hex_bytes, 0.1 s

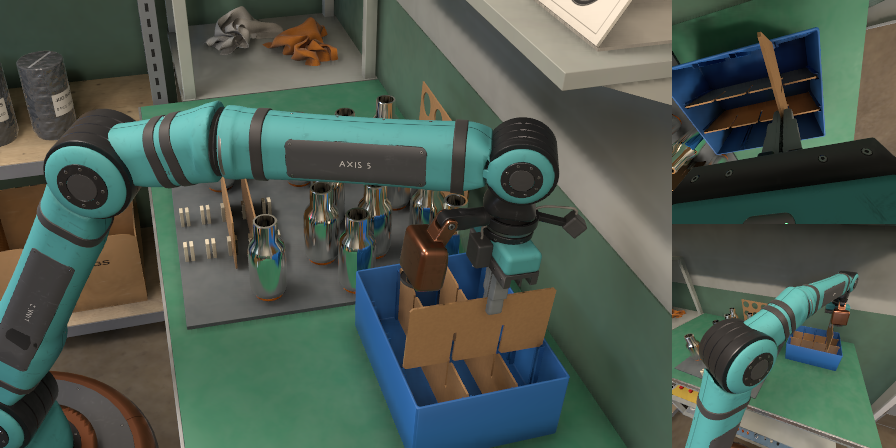R 212 727 815, -4 100 -1, 26 0 -97, 2. Base. Camera 937, 0 59 81, 100 0 0

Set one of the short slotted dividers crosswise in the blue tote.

7EF80084C800826800FFF800800800
